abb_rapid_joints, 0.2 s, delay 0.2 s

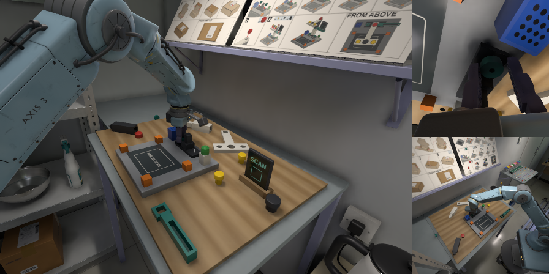R joints 21 45 14 79 -30 68 -109, 647 -132 65, 0 0 -100, 100 -6 0, 31. Torso joints 465. Camera 43 -358 392, 87 19 -44, 24 -97 5
MoveAbsJ [20.7,44.7,13.8,79.1,-29.9,67.7,-109.5], vmax, fine, tool0;
g_MoveTo 31.3;
Set_torso [465.2];

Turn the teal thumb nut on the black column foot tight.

MoveAbsJ [17.0,44.9,8.4,77.9,-25.5,68.0,-89.4], vmax, fine, tool0;
g_MoveTo 22.7;
